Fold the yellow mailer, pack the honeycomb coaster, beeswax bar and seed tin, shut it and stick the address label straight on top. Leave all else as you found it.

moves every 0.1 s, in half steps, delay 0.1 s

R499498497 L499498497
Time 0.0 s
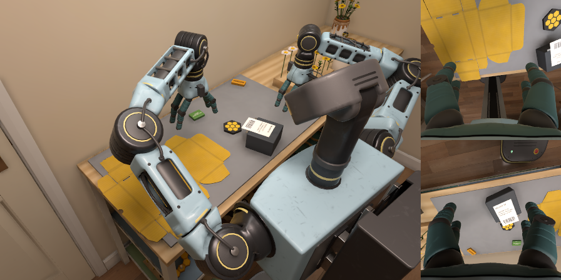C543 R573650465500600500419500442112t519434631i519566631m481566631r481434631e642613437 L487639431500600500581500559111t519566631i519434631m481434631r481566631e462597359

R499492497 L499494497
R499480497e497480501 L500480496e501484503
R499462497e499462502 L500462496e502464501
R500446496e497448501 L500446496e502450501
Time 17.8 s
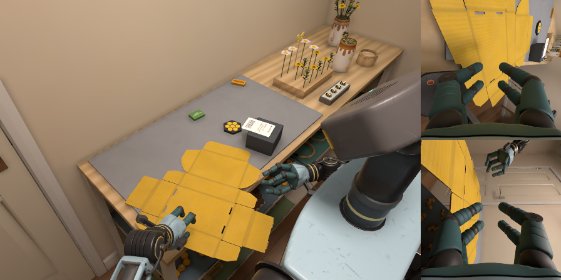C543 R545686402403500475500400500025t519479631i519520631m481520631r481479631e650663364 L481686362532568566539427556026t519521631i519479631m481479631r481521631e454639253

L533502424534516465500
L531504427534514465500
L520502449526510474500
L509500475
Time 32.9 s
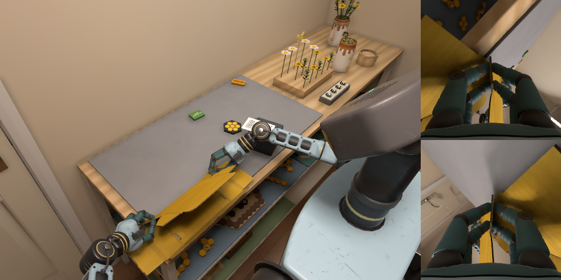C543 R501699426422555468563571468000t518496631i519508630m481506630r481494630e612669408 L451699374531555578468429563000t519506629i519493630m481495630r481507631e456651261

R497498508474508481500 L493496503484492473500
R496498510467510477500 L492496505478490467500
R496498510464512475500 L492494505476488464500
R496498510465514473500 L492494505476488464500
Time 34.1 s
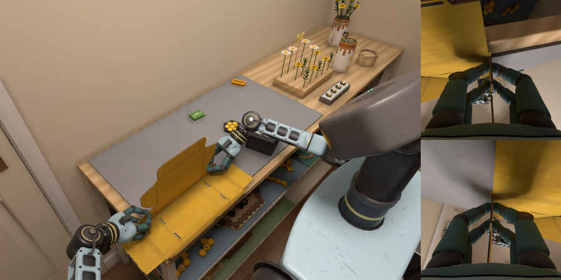C543 R499698428434560455566519428000t518496631i519508630m481506630r481494630e602665414 L448698376545560566427481566000t519506629i519494630m481495630r481507631e453649271

R503498499474530477500 L503496499478470475500
R504498498478532479500 L504496498479468477500t500475483r500457460
R503498495482536479500 L506496499481464481500
R501496494484538481500 L506494501481462486500
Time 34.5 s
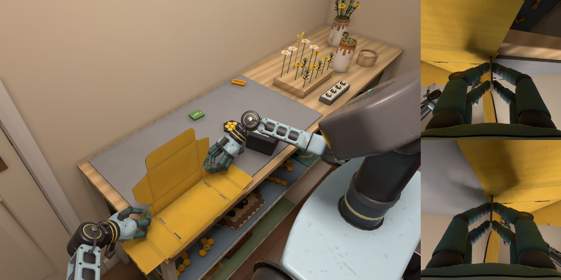C543 R499698428434562457554498416000t518496631i519508630m481506630r481494630e602665414 L448698377543562566415502553000t519506629i519494630m481495630r481507631e452647271

R498496496487540483500t501526483 L505494503481460488500
R494496499489542484500 L503494507483460489500
R489496498493542484500 L503494511485458493500
R487494499495542485500 L503494514486458496500
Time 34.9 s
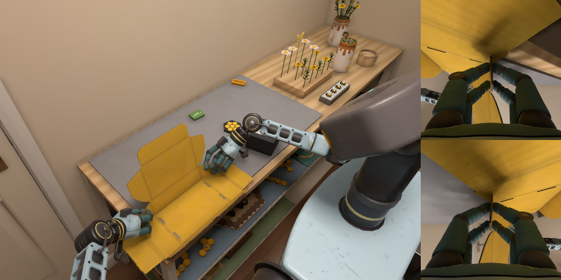C543 R498698428433567468532486406000t519496631i519507630m481506630r481494630e605665414 L449698377532567567406514531000t519506629i519494630m481495630r481506631e451643268

R485494498497542486500 L504492517486458496500
R484494495498544487500 L507492516487458499500
R484494492500544488500 L508494517488458500500
R482494491502544489500 L511494516489456503500
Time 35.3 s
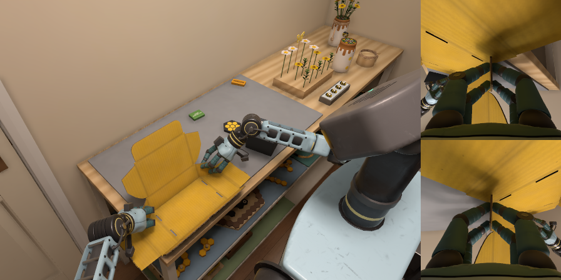C543 R496697428434573484505483402000t519495631i519507630m481506630r481494630e605665414 L448697380516573566402518504000t519506629i519494630m481495630r481506631e450640269

R481496488504544490500 L512494519491456504500
R480496487505542492500 L513494520490456505500
R478496486505542492500 L514494523490458505500
R475496487505542492500 L515494526490458505500
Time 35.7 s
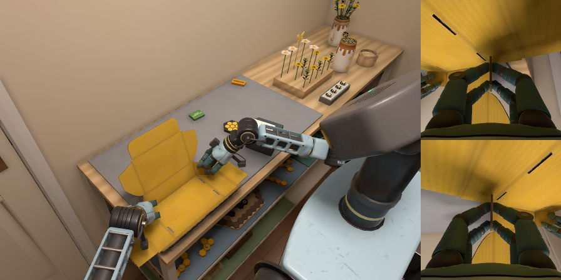C543 R493696427437578503477486404000t519495631i519507630m481506630r481494630e602667413 L449696383497578563404515477000t519506629i519494630m481495630r481507631e449640273

R473496486506542490500 L514496527490458508500
R472498485508542491500 L514496527490458508500
R469498485510542492500e433508482 L514498530491460511500
R469498485510538492500e438498490 L515498528492462509500
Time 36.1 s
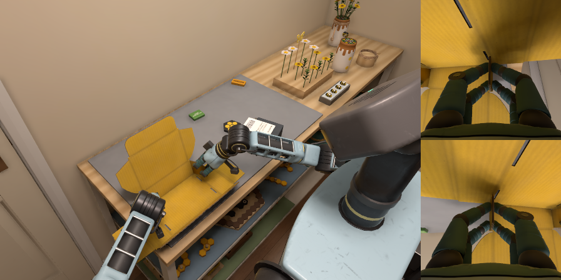C543 R489696426446581522451491413000t519496631i519508630m481505630r481493630e593670410 L450696386477581554413509451000t519505629i519493630m481495630r481507631e450643281

R477500488508524495500e454494498 L514498523495474508500
R487500490504510498500 Lt499476484m501537467
Rt499526484m500464469r500542459
hold
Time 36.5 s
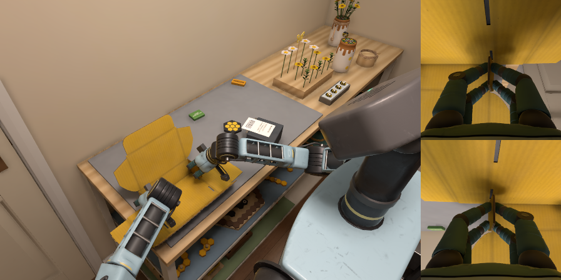C543 R486696426455582536435497424000t519496630i519508631m481505630r481492630e585669409 L450695390464581546424503435000t519505629i519493630m481496630r481508631e452646290

hold
R503498499496480502500t500514493i500474484m500479487r500526483 L502498497501520494500t500487494i500524486m500522487r500473484
R510496504494466506500t501500500i500499500m500501500r500500501 L497498489505536492500t501500500i500499500m500501500r500501500
R515496510490456508500t500498500i500502500m500502500r500498500 L493496484506544490500t500502500i500498500m500498500r500502500e485476444
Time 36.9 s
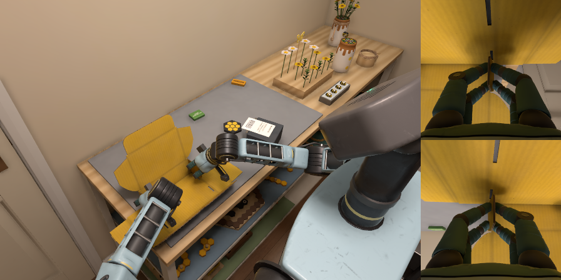C543 R486696426454582534436496423000t519496631i519508631m481505630r481492630e586669409 L450695390465581546423503436000t518505629i519493630m481496630r481508631e451645290

R519494512489452510500t500496500i500503500m500504500r500496500 L488494481507546488500t500504500i500497500m500496500r500504500
R521492515489454510500t500488500i500509499m500510500r500491500 L485492479507546488500t500511500i500491499m500487499r500510499
R523488516489456510500t500483499i500514499m500514500r500486499 L486488477509544489500t500515501i500488500m500485500r500512499
R528478512490456508500t500488500i500509500r500491500 L489478472509544489500t500511501i500491500m500489500r500508499
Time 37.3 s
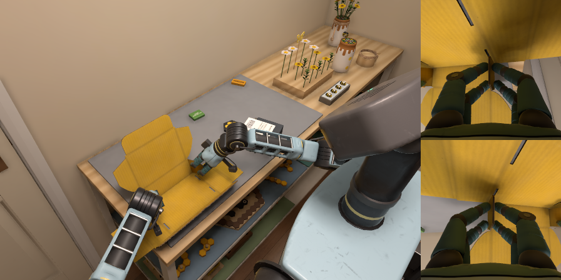C543 R489695428443581515459489409007t519490631i519513631m481510630r481487631e595666413 L449695387484581557410511459006t519511629i519488631m481490630r481514632e449641280

R534470507490456508500t500495500i500504500m500507500r500496500 L494470468509544489500t500505501m500494501r500503500
R537464502493458507500 L499464464509542494500t500500501
R536466499496460507500i500499500r500501500 L502466463508542495500r500499500
R538472493501460506500 L508472465505540503500
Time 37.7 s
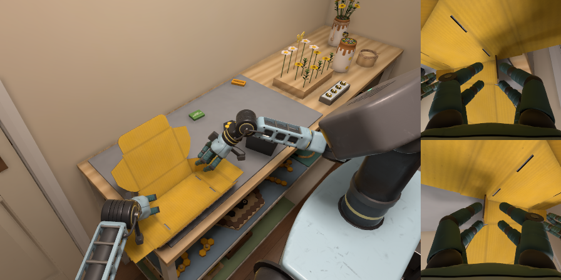C543 R494690429438578495485482403027t519479631i519522631m481521630r481478631e602662417 L447690382505578562403518485026t519521631i519479631m481480631r481522631e449637271

R536480487510462504500 L513480464504538509500
R536490480518466502500 L522490464502534520500
R536496476526470500500 L527496465500530526500
R537502471531472500500 L529502464499528532500
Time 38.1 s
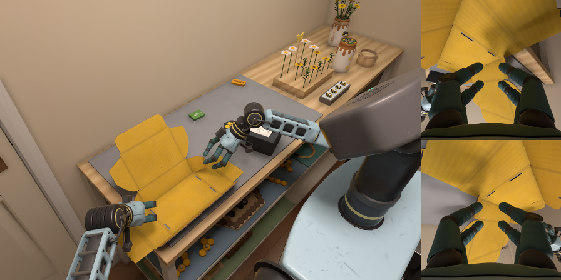C543 R500686427438577484509487401026t519479631i519521631m481521631r481479631e608659419 L449686376516577562401514508025t519521631i519479631m481479631r481521631e449635265

R536504468533472499500 L532504463498528534500
R536506468534472498500 L532506463498528534500
R536506468534472498500 L532506463498528534500
R536506468534472498500 L533504466498530534500
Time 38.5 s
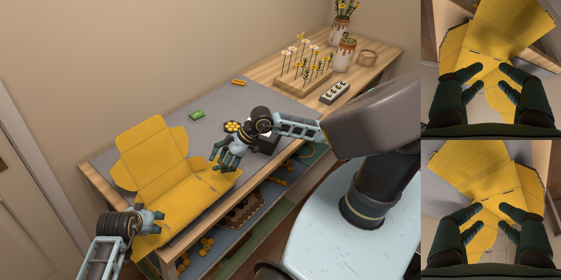C543 R506687422441580489526506404026t519479631i519521631m481521631r481479631e614656419 L455687369510580559403494525025t519521631i519479631m481479631r481521631e450633260

R537504467534470498500 L534504465498528534500
R537504467534470498500 L534506465498528534500
R536506468534472498500 L532506463498528534500
R536506468533472499500 L532506463498528534500
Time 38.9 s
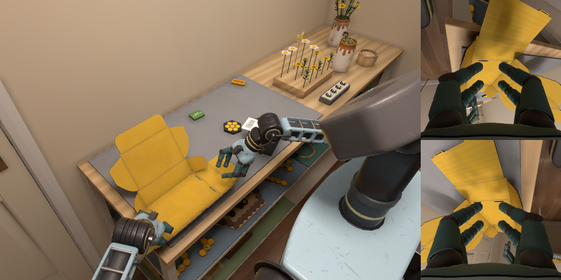C543 R513688416443582497542526413026t519479631i519521631m481521631r481479631e620653419 L460688363503582557413474541025t519521631i519479631m481479631r481521631e451632256

R536506468533472499500 L531506465499528535500
R536506468533472499500 L532506463499528535500
R533504469533474499500 L531506465499526532500
R524502477523482498500 L522504476498518522500
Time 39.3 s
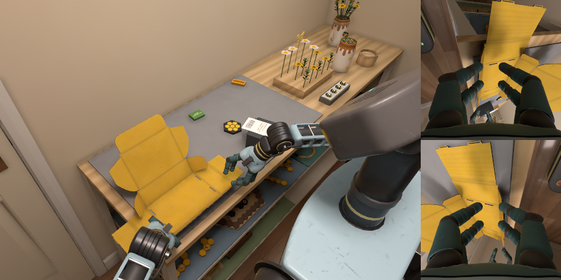C543 R519689411443582505556543429026t519479631i519521631m481521631r481479631e626649418 L465689357495582557429457556025t519521631i519479631m481479631r481521631e453631252

hold
R504500498
hold
hold
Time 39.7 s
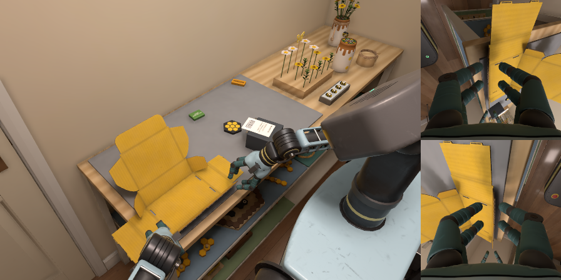C543 R522690409443582508562549438026t519479631i519521631m481521631r481479631e628647418 L468690354491582557438451561025t519521631i519479631m481479631r481521631e453631250

hold
hold
R502500501
R503502502
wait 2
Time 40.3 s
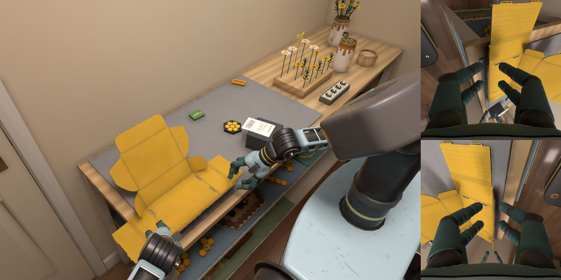C543 R522690409444582508562549438026t519479631i519521631m481521631r481479631e628647418 L468690354491582557438451561025t519521631i519479631m481479631r481521631e453631250

hold
R501498498
hold
R497506498502500501500 L502508501
R488522497 L504522509501500503500
R482536496502500504500t500504500i500495500m500496500r500504500 L504536517502500504500t500495500i500504500m500505500r500495500e492518524
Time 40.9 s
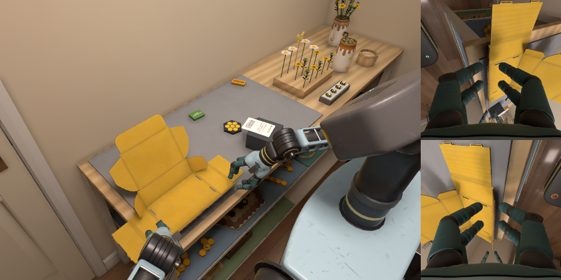C543 R522690409443582508562549438026t519479631i519521631m481521631r481479631e628647418 L468690354491582557438451561025t519521631i519479631m481479631r481521631e453631250

R479544496502498504500 L503544521e492522528
R483536497t500504500r500504500 L503536518503500502500t500495500i500504500m500505500r500495500e495520523
R490522496502500501500t500504500i500495500m500496500r500504500 Lt500495500i500504500m500505500r500495500e497512512
Rt500504500i500495500r500504500 Lt500495500i500504500m500505500r500495500
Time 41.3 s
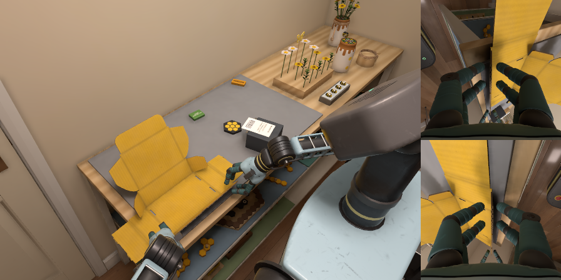C543 R518697409442581509562550439018t519482631i519517631m481518630r481482631e626652416 L468697357490581558439449561017t519516631i519483631m481483631r481517631e452634254

Rt500504500i500495500m500496500r500504500 L503500499t500495500i500504500m500505500r500495500
Rt500504500i500495500r500504500 Lt500495500i500504500m500505500r500495500
Rt500504500i500495500m500496500r500504500 Lt500495500i500504500m500505500r500495500
Rt500504500i500495500r500504500 Lt500495500i500504500m500505500r500495500
